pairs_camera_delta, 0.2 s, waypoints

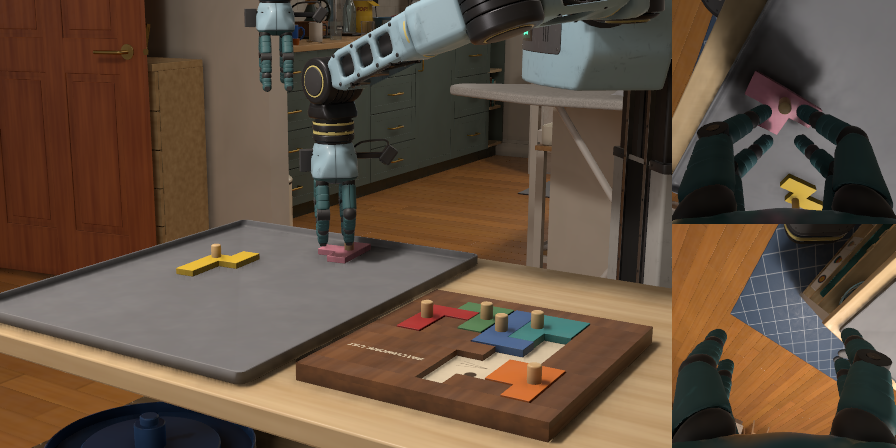R -105 -253 1788, 0 97 24, 11 24 -97, 112, tips 19 -66 131, 19 66 131, -19 66 131, -19 -66 131. L -2 12 1481, 1 97 23, 7 23 -97, 24, tips 19 20 131, 19 -20 131, -19 -20 131, -19 20 131. Base. Camera 1188, -1 -97 -23

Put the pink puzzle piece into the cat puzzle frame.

R: position x=+0 y=+0 z=+0 index index_x=+0 index_y=+0 index_z=+0 middle middle_x=+0 middle_y=+0 middle_z=+0 ring ring_x=+0 ring_y=+0 ring_z=+0 | L: position x=+1 y=+8 z=+2 rotation rx=+0.0 ry=-0.1 rz=+0.2 grip=-9 thumb thumb_x=+0 thumb_y=-4 thumb_z=+0 index index_x=+0 index_y=+4 index_z=+0 middle middle_x=+0 middle_y=+5 middle_z=+0 ring ring_x=+0 ring_y=-6 ring_z=-1 | base forward=+0 left=+0 turn_left=+0.0
